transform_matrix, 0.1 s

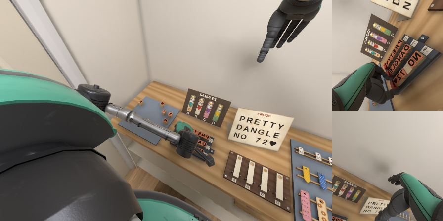R 553 52 1225, 0 0 -100, 100 0 0, 96, tips 15 -12 123, 21 106 124, 4 106 125, -13 107 122, -28 104 102. L 353 200 856, -6 45 -89, -99 -11 1, 16, tips 15 -25 124, 15 -69 126, 7 -43 73, -10 -40 66, -21 -39 59. Base. Head 37 46. Camera 83 49 1389, 52 42 -74, 60 -80 -3
right matrix: -0.002 1.000 -0.001 0.553 1.000 0.002 0.001 0.052 0.001 -0.001 -1.000 1.225; gripper: 0.096; thumb: 0.015 -0.012 0.123; index: 0.021 0.106 0.124; middle: 0.004 0.106 0.125; ring: -0.013 0.107 0.122; little: -0.028 0.104 0.102
left matrix: 0.089 -0.994 -0.060 0.353 -0.889 -0.107 0.446 0.200 -0.450 0.014 -0.893 0.856; gripper: 0.016; thumb: 0.015 -0.025 0.124; index: 0.015 -0.069 0.126; middle: 0.007 -0.043 0.073; ring: -0.010 -0.040 0.066; little: -0.021 -0.039 0.059
base: 0.000 0.000 0.000
head: 0.649 0.801

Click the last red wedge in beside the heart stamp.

right matrix: -0.002 1.000 -0.001 0.552 1.000 0.002 0.001 0.052 0.001 -0.001 -1.000 1.225
left matrix: 0.089 -0.994 -0.060 0.353 -0.889 -0.107 0.446 0.200 -0.450 0.014 -0.893 0.859; gripper: 0.030; thumb: 0.015 -0.014 0.124; index: 0.015 -0.079 0.126; middle: 0.007 -0.044 0.074; ring: -0.010 -0.040 0.065
